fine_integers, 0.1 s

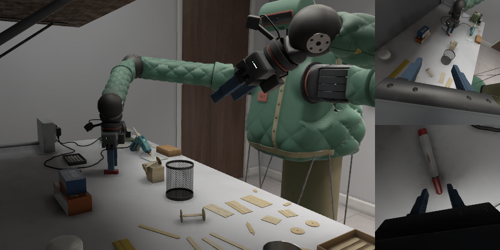R 772 -140 35, -1 0 -100, -49 -87 0, 46. L 690 382 309, 28 -77 -57, -94 -34 0, 71. Camera 1122 908 353, -53 -84 -16, -85 53 1
77155,-14003,3519,30373,-8019,-90,4568,69046,38154,30929,19632,-13768,10197,7144

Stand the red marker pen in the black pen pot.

77153,-14052,1782,30376,-8012,-62,4569,69058,38156,30924,19626,-13768,10192,7144
